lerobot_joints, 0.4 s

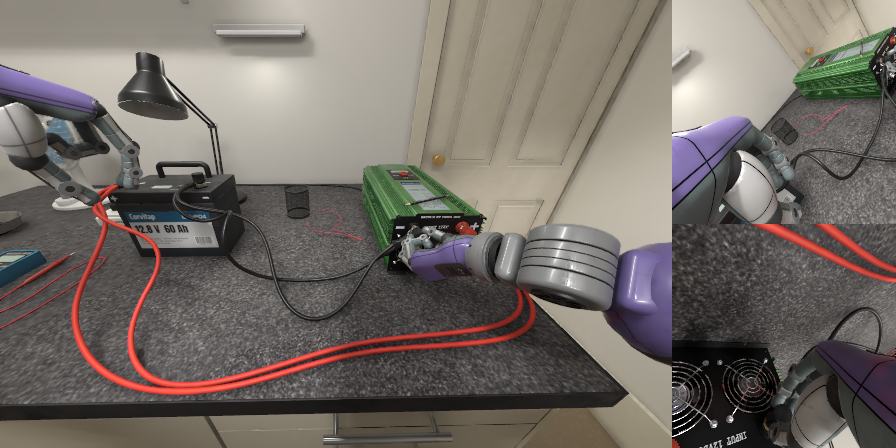R joints 106 68 -72 131 44 -44 -80, 574 -167 117, 100 3 0, -2 70 -71, 14, tips 14 32 123, 24 60 125, 6 61 124, -10 41 58. L joints 144 76 -67 116 96 -83 18, 456 271 263, 20 0 -98, -89 42 -18, 24, tips 15 -28 124, 24 -66 125, 6 -67 126, -10 -40 66. Torso joints 343. Base. Head 0 29. Camera 201 -1 350, 88 0 -48, 0 -100 0
{"right_j1.pos": 106.0, "right_j2.pos": 68.1, "right_j3.pos": -72.2, "right_j4.pos": 130.7, "right_j5.pos": 43.7, "right_j6.pos": -44.3, "right_j7.pos": -79.8, "right_grip.pos": 14, "right_thumb_x.pos": 14.2, "right_thumb_y.pos": 31.9, "right_thumb_z.pos": 123.4, "right_index_x.pos": 23.7, "right_index_y.pos": 60.3, "right_index_z.pos": 124.6, "right_middle_x.pos": 5.6, "right_middle_y.pos": 61.3, "right_middle_z.pos": 124.3, "right_ring_x.pos": -10.0, "right_ring_y.pos": 40.8, "right_ring_z.pos": 57.6, "left_j1.pos": 144.3, "left_j2.pos": 76.0, "left_j3.pos": -66.5, "left_j4.pos": 116.4, "left_j5.pos": 96.5, "left_j6.pos": -83.3, "left_j7.pos": 18.4, "left_grip.pos": 25, "left_thumb_x.pos": 15.4, "left_thumb_y.pos": -27.5, "left_thumb_z.pos": 124.4, "left_index_x.pos": 23.6, "left_index_y.pos": -65.7, "left_index_z.pos": 124.8, "left_middle_x.pos": 6.3, "left_middle_y.pos": -66.6, "left_middle_z.pos": 125.6, "left_ring_x.pos": -9.9, "left_ring_y.pos": -40.3, "left_ring_z.pos": 66.1, "t1.pos": 342.6, "forward.pos": 0.0, "left.pos": 0.0, "turn_left.pos": 0.0, "pan.pos": 0.0, "tilt.pos": 28.5}

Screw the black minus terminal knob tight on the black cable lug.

{"right_j1.pos": 77.1, "right_j2.pos": 71.0, "right_j3.pos": -51.7, "right_j4.pos": 127.3, "right_j5.pos": 18.8, "right_j6.pos": -14.5, "right_j7.pos": -38.4, "right_grip.pos": 0, "right_thumb_x.pos": 17.5, "right_thumb_y.pos": 51.4, "right_thumb_z.pos": 115.9, "right_index_x.pos": 21.9, "right_index_y.pos": 50.7, "right_index_z.pos": 121.3, "right_middle_x.pos": 5.9, "right_middle_y.pos": 51.8, "right_middle_z.pos": 120.0, "right_ring_x.pos": -10.0, "right_ring_y.pos": 41.3, "right_ring_z.pos": 57.1, "left_j1.pos": 144.3, "left_j2.pos": 76.0, "left_j3.pos": -66.6, "left_j4.pos": 116.5, "left_j5.pos": 96.5, "left_j6.pos": -83.3, "left_j7.pos": 18.4, "left_grip.pos": 25, "left_thumb_x.pos": 15.6, "left_thumb_y.pos": -27.7, "left_thumb_z.pos": 124.4, "left_index_x.pos": 23.7, "left_index_y.pos": -65.8, "left_index_z.pos": 124.8, "left_middle_x.pos": 6.6, "left_middle_y.pos": -66.9, "left_middle_z.pos": 125.5, "left_ring_x.pos": -10.0, "left_ring_y.pos": -39.9, "left_ring_z.pos": 65.4, "t1.pos": 342.9, "forward.pos": -0.1, "left.pos": 0.0, "turn_left.pos": 0.0, "pan.pos": 0.0, "tilt.pos": 28.5}
